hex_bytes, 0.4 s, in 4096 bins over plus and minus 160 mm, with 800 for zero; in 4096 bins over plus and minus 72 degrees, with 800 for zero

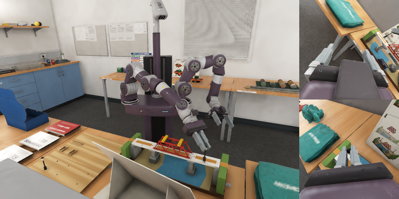R 229 476 666, 33 54 -78, -92 0 -39, 14. L 449 544 986, 11 41 -91, -90 -36 -27, 94. Base. Camera 651, -1 35 94, 100 3 0

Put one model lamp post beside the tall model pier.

80B7CD80080C7FE7F8FFF800800800800800800000800800800
